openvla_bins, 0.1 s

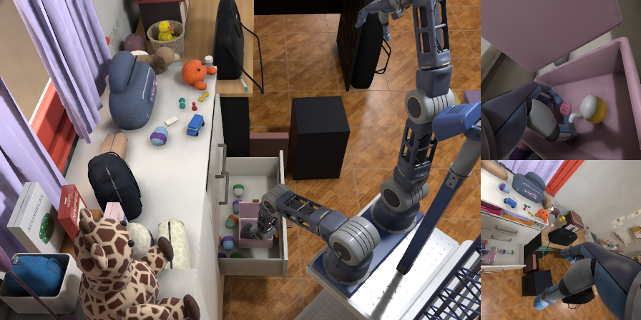R 387 -379 1266, 4 64 77, -69 -54 48, 81, tips 13 -10 103, 18 89 104, 3 90 105, -11 90 102. L 51 366 2094, 3 64 77, 68 55 -48, 16, tips 14 -19 91, 15 -58 92, 5 -38 53, -8 -37 47. Camera 1885, -3 -63 -77

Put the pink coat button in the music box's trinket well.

128 128 128 128 128 128 255 128 128 128 128 128 128 128 128 128 128 128 128 128 128 128 128 128 128 73 128 126 128 127 129 128 128 127 129 128 128 128
